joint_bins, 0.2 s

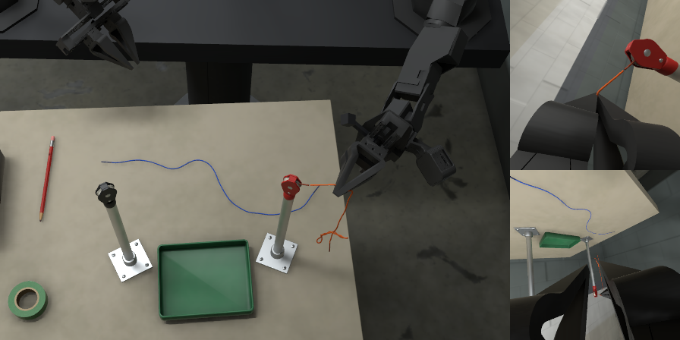R joints 51 -10 138 1 -10 -4, 327 -144 184, 56 68 -48, -79 61 -5, 14. L joints 23 20 91 146 23 -48, 630 182 317, 81 -58 -1, -11 -14 -98, 0. Camera 1031 22 1178, -45 4 -89, 1 100 4

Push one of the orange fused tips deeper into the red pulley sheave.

128 128 128 128 128 128 53 125 128 128 128 133 128 0
